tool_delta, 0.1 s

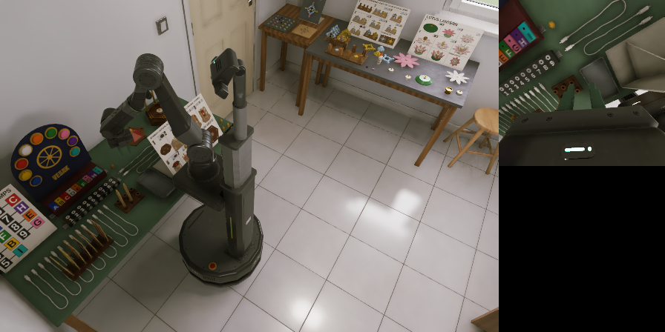R -597 1237 1074, 0 100 1, 86 0 51, 27. Base. Camera 1469, 1 78 62, 100 -1 0

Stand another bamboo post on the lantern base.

R444469502500499500500 B500500500
